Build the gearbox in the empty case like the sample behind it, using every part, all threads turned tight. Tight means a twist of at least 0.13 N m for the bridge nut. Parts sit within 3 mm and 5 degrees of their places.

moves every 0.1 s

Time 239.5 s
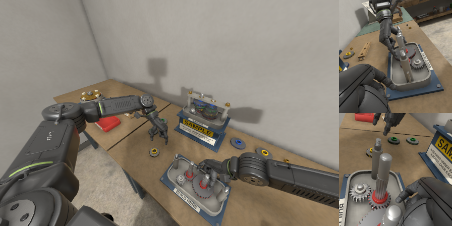C538 R538622299464590475470515594045t513500605i512578605m505537556r492535548l482534544e621560247 L489615338488592462405501532043t512499605i513423605m505463562r492466555l482468550e418561317

R515476504501502498500i501501500m500499506r500499503l500499503 L473548523501497501500
R530481510503503497500m500500505r500499506l500501504 L481538516
R543486514506505496500l500500504e511488477 L487527510501499501500
R548492516507506496500m500500502e511492474 L493515505
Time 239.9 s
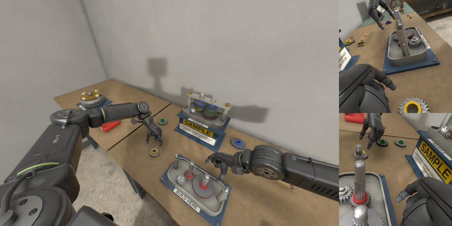C538 R549616303467592480475511596045t513500605i513579605m505537561r492534554l482534549e624555241 L482629344489592462405500530043t512499605i513423605m505463562r492466555l482468550e419567317

R545498514507505496500r500500502e509496478 L497508502
R534502510506504497500
R524502507506503498500
R514502504506501499500
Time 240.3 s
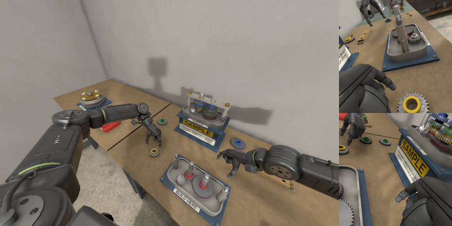C538 R561616307469594489480505598044t513500605i513579605m505536562r492534556l482533550e626555234 L481630345488592462405500530043t512499605i513423605m505463562r492466555l482468550e420568317

R508501501506500500500
R503500500504500500500 L500499499
R501500499
hold
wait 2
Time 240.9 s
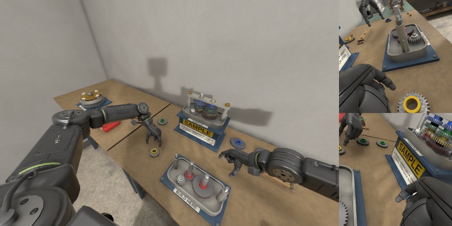C538 R562617308469595493480500598044t513500605i513579605m505536562r492534556l482533550e627556232 L481630345488592462405500530043t512499605i513423605m505463562r492466555l482468550e420568317

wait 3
L501505495
L502511491
L503517487
L503519487501499499500
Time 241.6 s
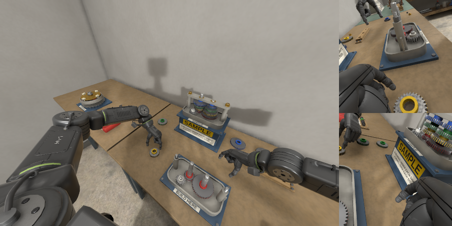C538 R562617308469595493480500598044t513500605i513579605m505536562r492534556l482533550e627556232 L482634343488592462405500530043t512499605i513423605m505463562r492466555l482468550e419569317

L502518490
L501515493
L500511496500500500500
L500507498
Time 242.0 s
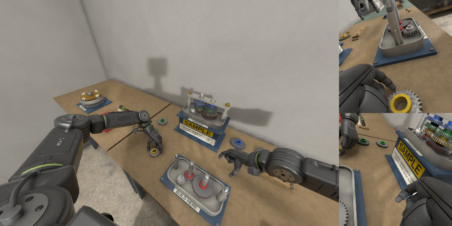C538 R562617308469595493480500598044t513500605i513579605m505536562r492534556l482533550e627556232 L482640340489592463404500529043t512499605i513423605m505463562r492466555l482468550e419572316

hold
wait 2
Lt500499500i500503500
Lt500496500i500505500
Li500505500
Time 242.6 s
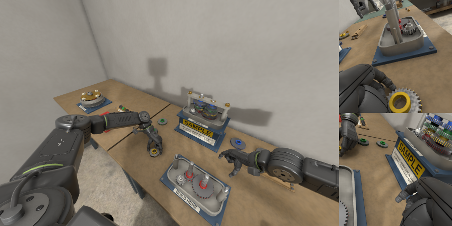C538 R562617308469595493480500598044t513500605i513579605m505536562r492534556l482533550e627556232 L482641340489592463404500529041t513498605i513426605m505463562r492466555l482468550e419572316

Li500505500
Lt500497500i500505500
Lt500497500i500505500
Lt500497500i499500500
Lt500498500i500503500
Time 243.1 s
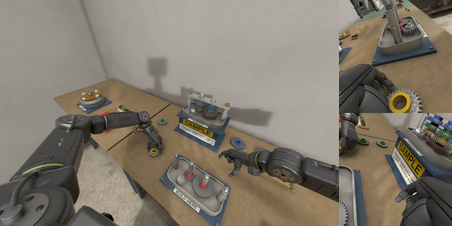C538 R562617308469595493480500598044t513500605i513579605m505536562r492534556l482533550e627556232 L482641340489592463404500529036t513495605i512430605m505463562r492466555l482468550e419572316

Lt500491500i501510499m500500499r500500499l500499499
Lt500484499i502517498m500500497r500500497l501500498
Lt501482498i502518497l501500498
L500498499t501480498i502519497m500500497l501500498
L500495499m500500497r500500498l500500498
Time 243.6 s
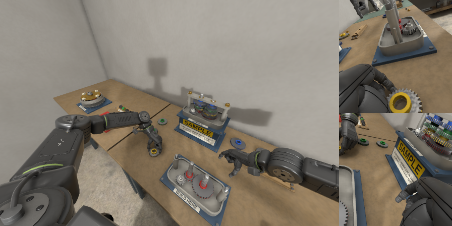C538 R562617308469595493480500598044t513500605i513579605m505536562r492534556l482533550e627556232 L482641340489592463404500529033t513494605i513432605m505463559r492466552l483467547e419572316

L501487498r500500498l500500498
L503478496m500500497r500500498l500500498
L511464490500502500500e497484502
L519452484500503500500m500500498r500500498l500499498e498480503
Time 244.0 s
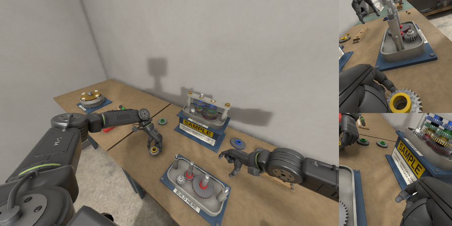C538 R562617308469595493480500598044t513500605i513579605m505536562r492534556l482533550e627556232 L484634339489592463405500530033t512494605i513433605m505463555r492466550l482467545e418569315

L528441477500504500500e500477504
L533435472500505500500m500499498r500499498e503476505
L539435467500505500500
L544440463499505500500
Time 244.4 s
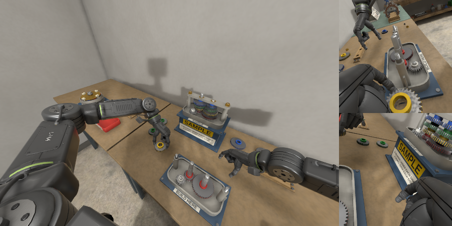C538 R562616308469595493480501598044t513500605i513579605m505536562r492534556l482533550e627555232 L495612330486592464406500535034t512494605i513433605m505462553r492465548l482466544e418560317

L550451459499506500500
L554464455499506500500r499499499l500499499e536487517
L554479456500505500500e540490516
L549491459500504499500e540494514
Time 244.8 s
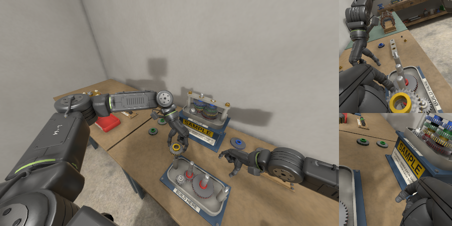C538 R562616308469595493480500598044t513500605i513579605m505536562r492534556l482533550e627555232 L513598315483592465409499542034t512494605i513433605m505462553r491464547l482465543e429555323

L538499468500503499500
L527502477499502499500
L516502487
L508501493
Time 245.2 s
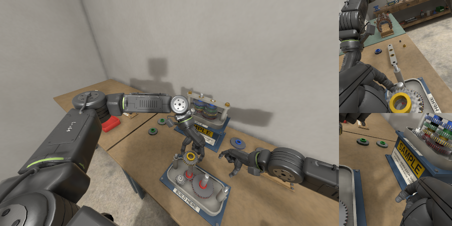C538 R562616308469595493480500598044t513500605i513579605m505536562r492534556l482533550e627555232 L524598306482592465411500545034t512494605i513433605m505462553r491464547l482465543e439555326

L503500496
hold
hold
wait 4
L498500500
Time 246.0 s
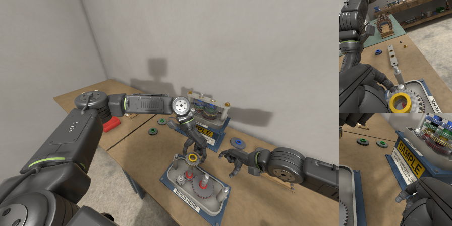C538 R562616308469595493480500598044t513500605i513579605m505536562r492534556l482533550e627555232 L525598305483592465411500545034t512494605i513433605m505462553r491464547l482465543e440555326

Lt503480498
hold
hold
hold
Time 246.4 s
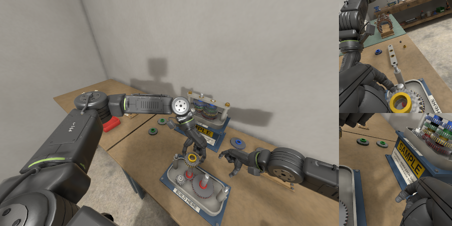C538 R562616308469595493480500598044t513500605i513579605m505536562r492534556l482533550e627555232 L525599306483592465411500545034t514494605i513433605m505462553r491464547l482465543e439555326

L501502498
L502506498
L502509498
L501508499
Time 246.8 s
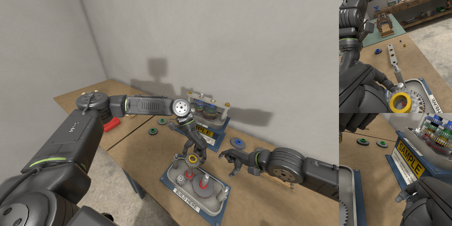C538 R562616308469595493480500598044t513500605i513579605m505536562r492534556l482533550e627555232 L526601306483592465410500545034t514494605i513433605m505462553r491464547l482465543e440556326

L500507499
L499506499
L499505499
L499504499
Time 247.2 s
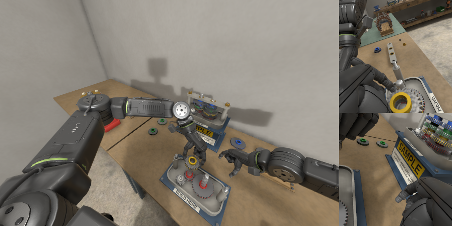C538 R562616308469595493480500598044t513500605i513579605m505536562r492534556l482533550e627555232 L526603305483592465410500545034t514494605i513433605m505462553r491464547l482465543e440558326

hold
hold
hold
L500505499
